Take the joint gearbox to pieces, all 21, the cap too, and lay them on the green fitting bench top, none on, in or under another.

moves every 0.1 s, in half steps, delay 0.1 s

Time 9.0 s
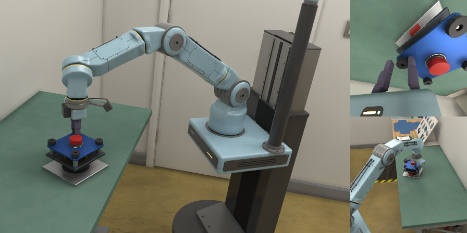C525 R438652515500600500546500411027e500582564

hold
hold
hold
hold
hold
R501500521500492500500
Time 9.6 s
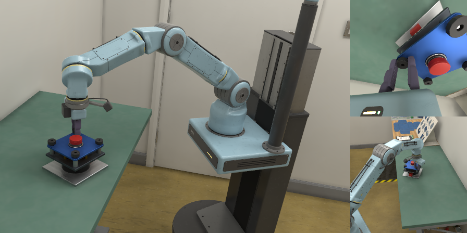C525 R438652515500600500546500411023e500582564

R502498541500482500500
R503498568501474498500
R499498584503470499500
R500498587502468501500
R502498583502472501500
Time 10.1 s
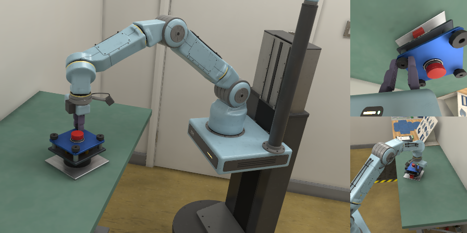C525 R439652526500600499563499423023e501574575

R501498585503486499500
R499498584503498499500
R499498584503506499500
R499498584503508499500
R499498584503506499500
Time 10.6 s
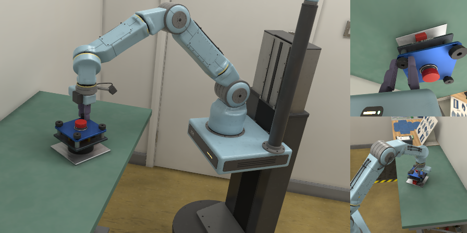C525 R439652546500600499569499428023e503567586

R498498586503506499500
R499498584503506499500
R499498580503506499500
R501498572
R499498562503504499500
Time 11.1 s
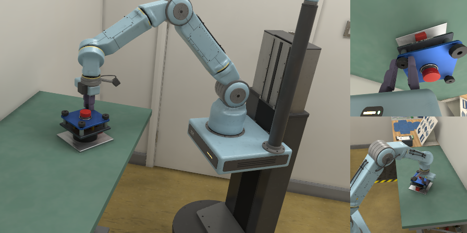C525 R439652564500600499566499425023e505562596

R499496548
R500496536
R501496516
R500496504502502501510
hold
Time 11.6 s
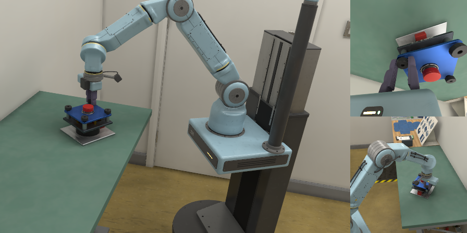C525 R439652572500600499566500424023e506561598

R499498502
hold
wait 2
R501498498
R503492495
R503472488
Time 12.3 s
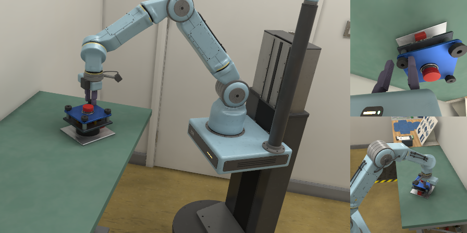C525 R440651571500600500565500424033e506561598

R502456479
R505462449
R505478420500500500513
R504496422
R503504444
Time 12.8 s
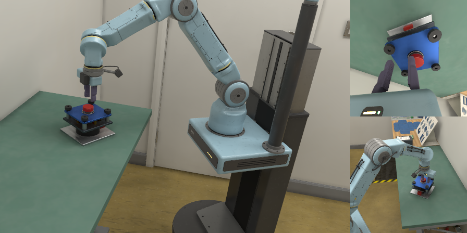C525 R441643558500600500565500424035e508561591

R501506470
hold
hold
hold
hold
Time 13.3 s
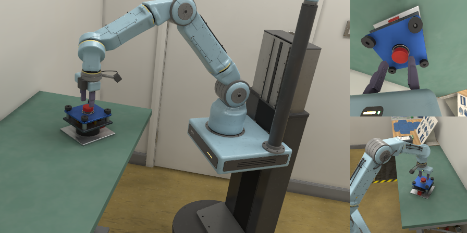C525 R441644553500600500565500424046e507562589

hold
R502512501
R502524501
R502526501
R502518501
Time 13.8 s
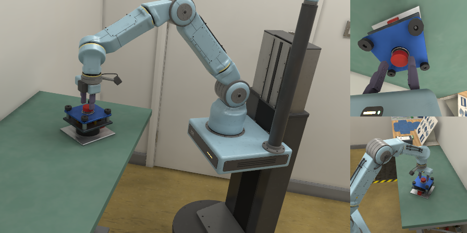C525 R441648553500600500565500424046e506563589

R499510502
R496504503
hold
hold
R500500500501500498483
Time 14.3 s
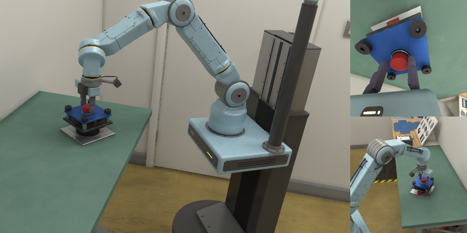C525 R441649553500600500565500424046e506563589

hold
hold
hold
hold
hold
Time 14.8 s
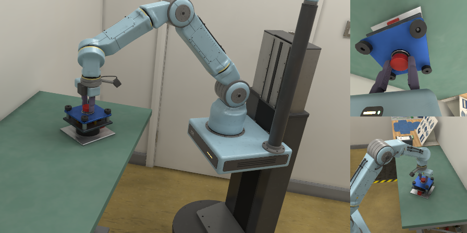C525 R441649553500600500565500424036e505564589

R500500500500500500490
R500498500
R500494500
R500490500
R500490500
R500488500
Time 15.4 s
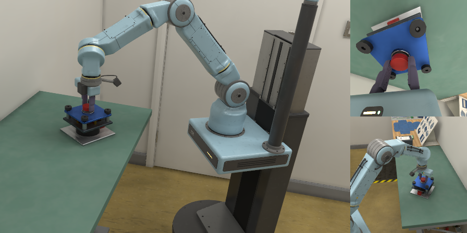C525 R441648553500600500565500424036e506563589

R500486500
R500488500
R500488500
R500492500
hold
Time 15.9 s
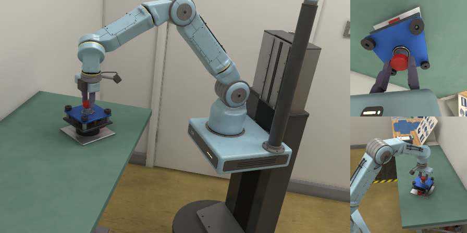C525 R441645553500600500565500424036e507562589

hold
R508488520
R517478542
R528484567
R533504578
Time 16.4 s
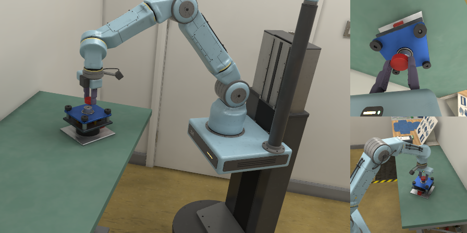C525 R443642559500600500565500424036e511558594

R535526584
R533544578
R528564562
R522576551
R513584533
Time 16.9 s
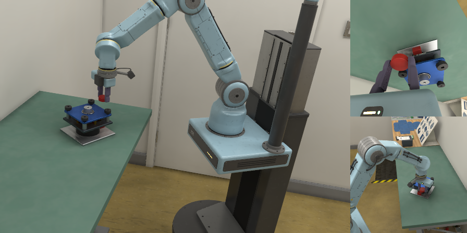C525 R452653579500600500565500424036e513555602

R508584520
R505570509
R501548503
R500528500
R500514500
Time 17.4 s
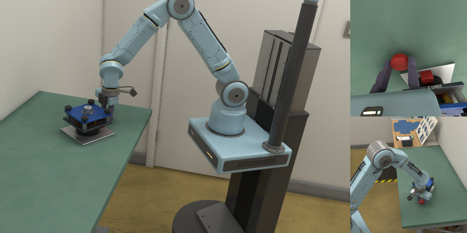C525 R453671583500600500565500424036e505561601

hold
R500502500500500500510
R500500500500500500509
hold
hold
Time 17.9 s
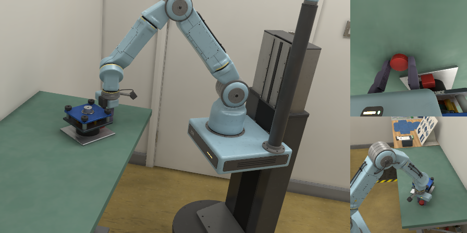C525 R453672583500600500565500424045e505561601

hold
hold
R502500496
R503492495
R502466496
R497438496500502500500
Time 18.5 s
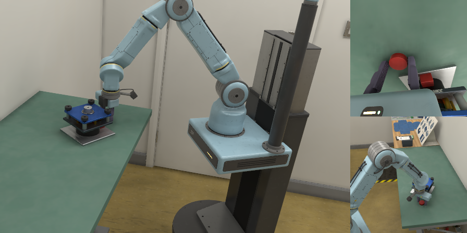C525 R454669583500600500565500424045e507560601

R486416487500512500500
R471408473500522500487
R454416458500530500500
R439432446500534500500
R429454435500536500500
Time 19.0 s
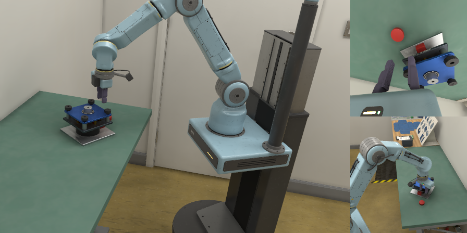C525 R444647574500600500547500412032e512557597

R425472430500536500500
R420490428500534500500
R420504428500530500500
R437518443500518500500
R457524459499508502500
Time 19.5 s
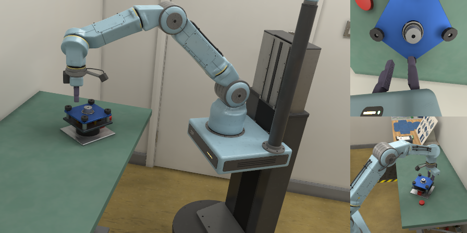C525 R425645556500600501521501402032e498573585

R477518480499504502500
hold
R500502500
hold
R500502500
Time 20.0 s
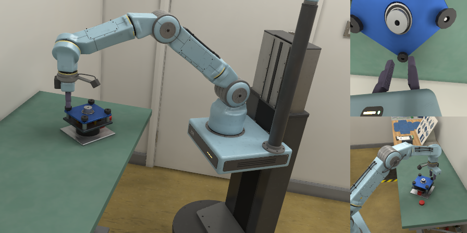C525 R422647553500600500520500402032e495576583

R500510500
R498520499
R498522499
R500518500
R501510503
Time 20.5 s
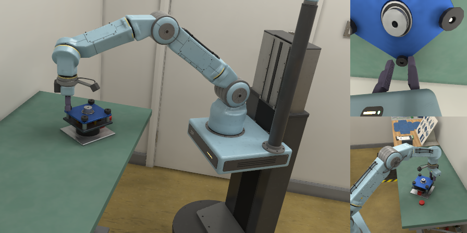C525 R422651553500600500520500402032e494578582

R500504504498500499468
hold
R499500502
hold
hold
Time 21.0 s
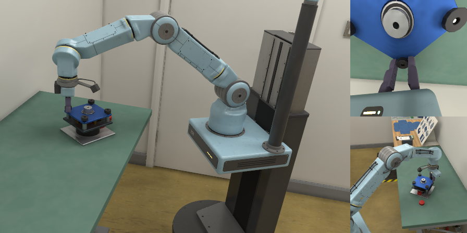C525 R422652553500600499520499402023e494578583

hold
R500500500502494501500
R504500502502466501500
R505500503500436500500
R506500505500420500500
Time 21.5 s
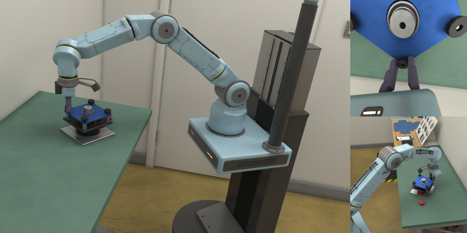C525 R422652554500600500543500410022e494577585

R506500505500422500510
R503500504500450500509
R501500503
hold
R502500505
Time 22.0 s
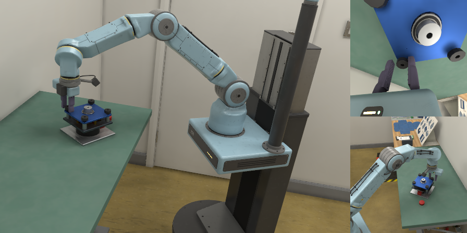C525 R423652554500600499573499432032e493576588

R515500519
R528500529
R526498524
R514500509500500500468
R502500501
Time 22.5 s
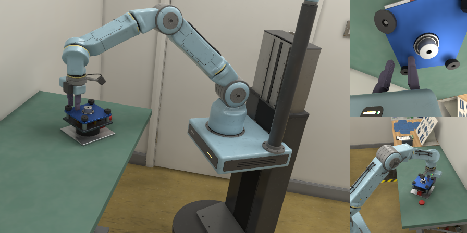C525 R428652559500600500573500431031e497571591

R497500496
R497500496
hold
hold
hold
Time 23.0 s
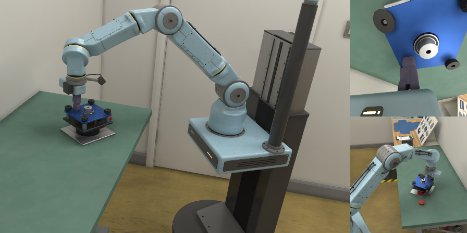C525 R428652558500600500573500431000e497571591

hold
hold
R487500505
R473500509
R466502515
R468502516
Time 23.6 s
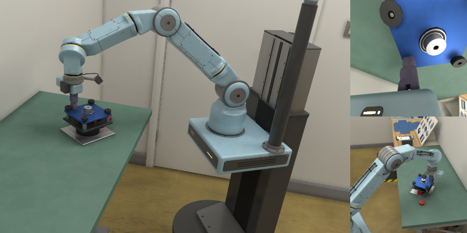C525 R423651561500600500573499431000e494574591

R466500501
R467502486
R473502469
R483500463
R500500462500498500500
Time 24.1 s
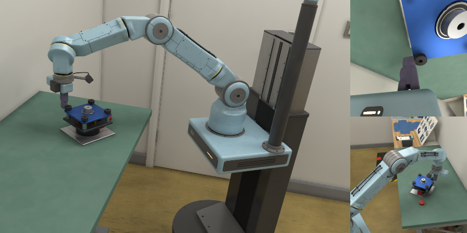C525 R415651558500600500573500431000e489582588

R519500460
R535500464
R537500478
R537500498
R536500513e520468519
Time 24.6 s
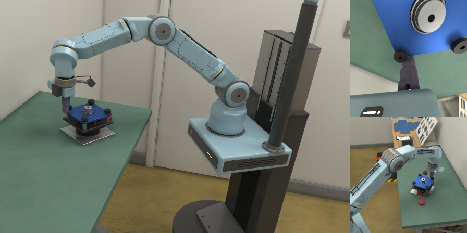C525 R422651551500600500574500432000e493578585

R528500529e516470526
R517500535
R500498536
R483498539
R467498535
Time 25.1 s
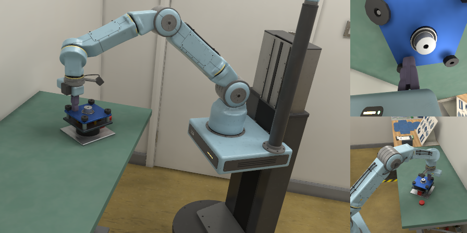C525 R425651559501600500573499432000e495574591

R464500520
R466500501
R465500485
R473500469
R484500464
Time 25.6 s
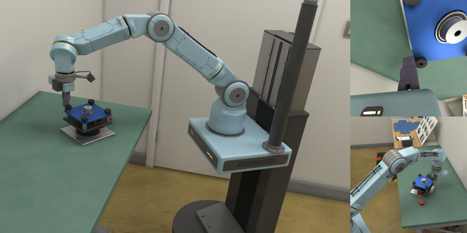C525 R416651559500600500573500432000e489581590

R502500463
R519500460
R533500465
R537500478
R537500498
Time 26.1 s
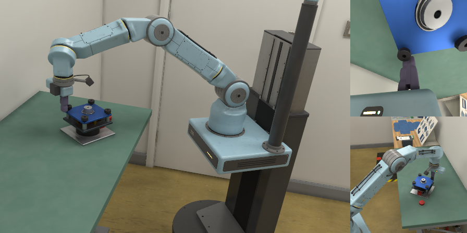C525 R420651551500600500573500432000e491580586

R535500515
R528500529
R517500535
R500500536
R482500538
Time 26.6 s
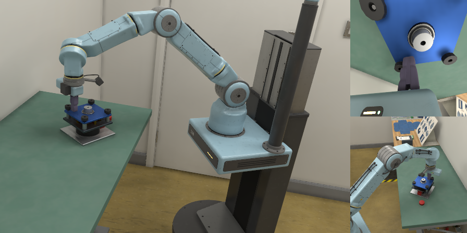C525 R427651556501600500573499432000e495573590

R467500531
R466500519
R466500501
R465500485
R470500470
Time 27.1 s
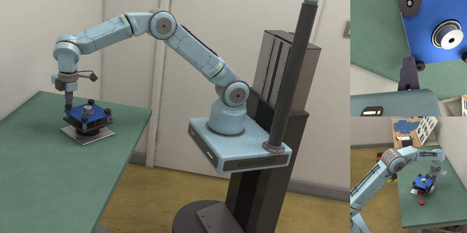C525 R418651561500600500573500432000e491579591

R484500464
R502500463
R518500462500500500531
R526502466
R519500476
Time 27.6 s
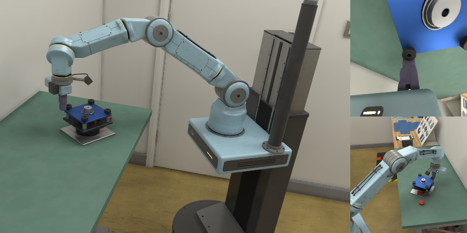C525 R418651552500600500573500432009e490581586

R510500485
hold
hold
hold
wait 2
R506500505
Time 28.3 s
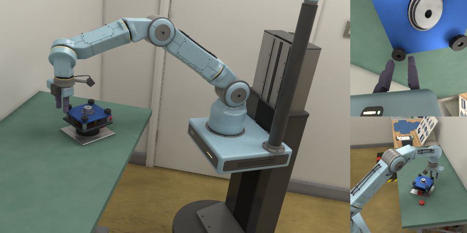C525 R420651550500600500573500432031e491581585

R514500509
R518498513
R514500516
R508500515
R504500511
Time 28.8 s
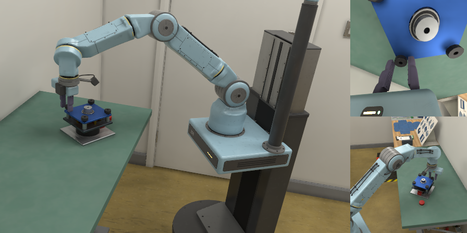C525 R423651554500600500573500432031e493576587

hold
hold
R500500500500500500488
hold
hold
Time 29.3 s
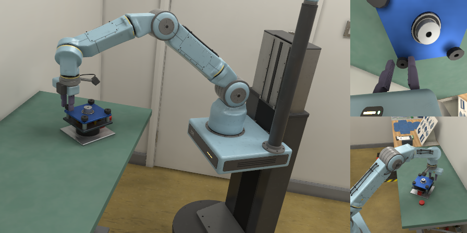C525 R423651554500600500573500432025e494576588

hold
hold
hold
R500500500500500500494
R500496500
R500494500
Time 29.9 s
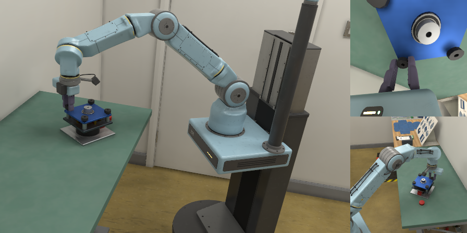C525 R423651554500600500573500432023e494576588

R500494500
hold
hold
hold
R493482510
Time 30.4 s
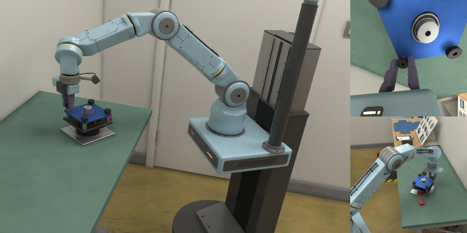C525 R423650554500600500573500432023e494576588

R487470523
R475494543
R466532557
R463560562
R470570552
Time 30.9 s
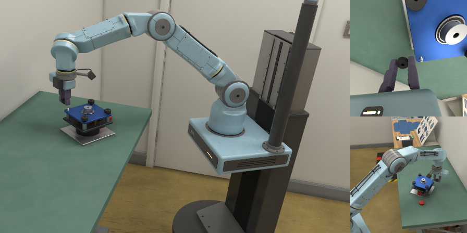C525 R416653566500600500573500432023e490579593

R479580539
R484580528
R491566514
R497546505
R500526500
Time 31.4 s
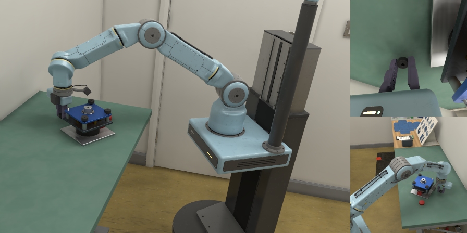C525 R412671572500600500573500432023e483588596

R500514500
hold
R500504500500500500510
R500504500498500499509
hold
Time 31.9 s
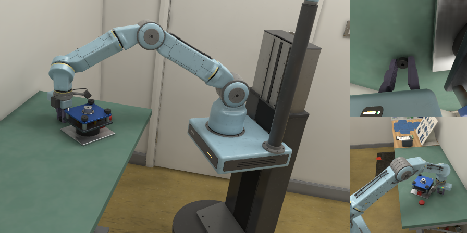C525 R412673572500600500573500432031e483588596

hold
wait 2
R503498499
R504492495
R504466495500502500500
R504438495501504498500
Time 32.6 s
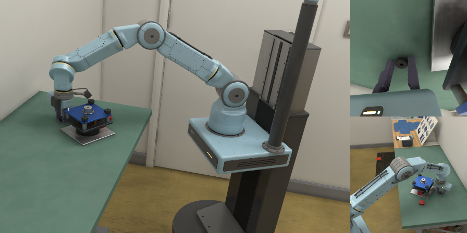C525 R413670571500600499573500431032e484587596

R511414486502510501500
R522406468500520500500
R537412447500528500500
R548430434500532500500
R558452422500534500500
